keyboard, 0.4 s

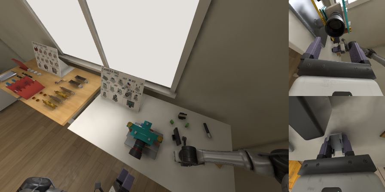R 232 754 55, 0 100 0, 100 0 -7, 32. L -88 639 -28, 48 4 87, 45 -87 -21, 82. Base. Camera 779, 0 80 60, 100 0 0

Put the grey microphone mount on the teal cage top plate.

R> a1 r44 e1 x32
